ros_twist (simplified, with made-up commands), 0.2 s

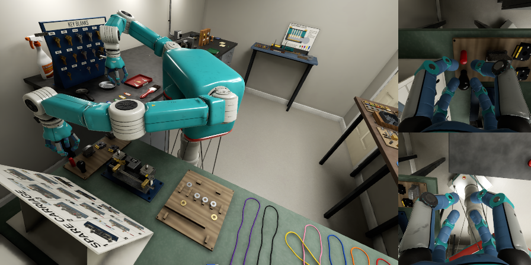R 342 -227 219, 0 0 -100, -100 1 0, 27, tips 0 -20 123, 20 0 123, 0 21 123, -20 0 123. L 579 81 103, 0 0 -100, -10 -99 0, 28, tips 0 21 123, 21 0 123, 0 -20 123, -21 0 123. Base. Camera 394 709 661, -41 -65 -64, -89 43 14

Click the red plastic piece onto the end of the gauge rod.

right_twist: {linear: {x: 0.000, y: 0.000, z: 0.000}, angular: {x: 0.00, y: 0.00, z: 0.00}}
right_gripper: {position: 0.027}
right_thumb: {thumb_x: 0.000, thumb_y: 0.000, thumb_z: 0.000}
right_index: {index_x: 0.000, index_y: 0.000, index_z: 0.000}
right_middle: {middle_x: 0.000, middle_y: 0.000, middle_z: 0.000}
right_ring: {ring_x: 0.000, ring_y: 0.000, ring_z: 0.000}
left_twist: {linear: {x: 0.000, y: 0.012, z: -0.101}, angular: {x: 0.00, y: 0.00, z: 0.00}}
left_gripper: {position: 0.028}
left_thumb: {thumb_x: 0.000, thumb_y: 0.000, thumb_z: 0.000}
left_index: {index_x: 0.000, index_y: 0.000, index_z: 0.000}
left_middle: {middle_x: 0.000, middle_y: 0.000, middle_z: 0.000}
left_ring: {ring_x: 0.000, ring_y: 0.000, ring_z: 0.000}
cmd_vel: {linear: {x: 0.000, y: 0.000}, angular: {z: 0.00}}
